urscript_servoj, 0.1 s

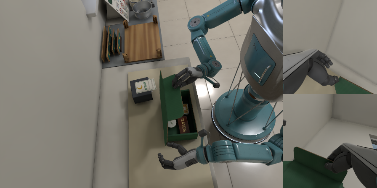R joints 74 12 -91 102 -49 -75 107, 575 85 274, 89 38 -25, 29 -5 96, 0, tips 16 43 123, 21 55 126, 4 55 125. L joints 44 37 -9 91 42 -52 70, 690 330 209, 56 -66 -50, -77 -64 0, 40, tips 15 -19 125, 21 -74 125, 4 -74 125. Torso joints 246. Base. Camera 694 521 1001, 5 -52 -85, -97 18 -16
servoj([1.2977, 0.2138, -1.5874, 1.7870, -0.8629, -1.3070, 1.8624]) # right
rq_move(255) # right
set_thumb([0.016, 0.043, 0.123]) # right
set_index([0.021, 0.055, 0.126]) # right
set_middle([0.004, 0.055, 0.125]) # right
servoj([0.7620, 0.6374, -0.1512, 1.5817, 0.7246, -0.9079, 1.2235]) # left
rq_move(148) # left
set_thumb([0.015, -0.019, 0.125]) # left
set_index([0.021, -0.074, 0.125]) # left
set_middle([0.004, -0.074, 0.125]) # left
set_torso([0.246])
set_base([0.000, 0.000, 0.0000])

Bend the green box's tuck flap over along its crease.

servoj([1.2738, 0.1989, -1.6693, 1.6814, -1.0743, -1.3209, 1.9572]) # right
set_thumb([0.015, 0.053, 0.119]) # right
set_index([0.020, 0.040, 0.120]) # right
set_middle([0.005, 0.048, 0.122]) # right
servoj([0.7638, 0.6369, -0.1514, 1.5808, 0.7238, -0.9089, 1.2242]) # left
rq_move(149) # left
set_thumb([0.016, -0.019, 0.125]) # left
set_base([0.000, 0.000, 0.0002])
